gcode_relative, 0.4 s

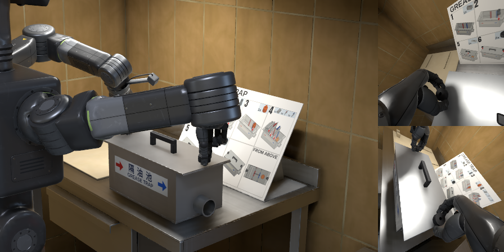R 450 -198 175, 0 0 -100, 72 69 0, 29, tips 15 25 124, 24 69 125, 6 69 125, -10 41 66, -21 39 60. L 456 139 175, 1 0 -100, -72 -69 -1, 28, tips 15 -25 125, 24 -68 125, 6 -69 126, -10 -40 66, -21 -39 59. Base. Camera -600 -1310 723, 64 71 -29, 75 -66 1

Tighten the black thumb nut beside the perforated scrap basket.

T1 G91 G1 X-0.6 Y0.6 Z-0.9 A-0.2 B0.4 C-13.4 S11.8
T1 M100 (thumb) 0.1 2.5 0.0
T1 M100 (index) -0.9 1.3 0.4
T1 M100 (middle) 0.0 -1.5 0.2
T2 G91 G1 X-0.9 Y0.5 Z0.4 A-0.1 B0.1 C-13.8 S9.7
T2 M100 (thumb) 1.3 -17.1 -5.7
T2 M100 (index) -0.7 8.0 -2.7
T2 M100 (middle) -0.9 8.2 -3.4
T2 M100 (ring) 0.0 -0.1 -2.9
T2 M100 (little) -0.3 0.6 -2.0
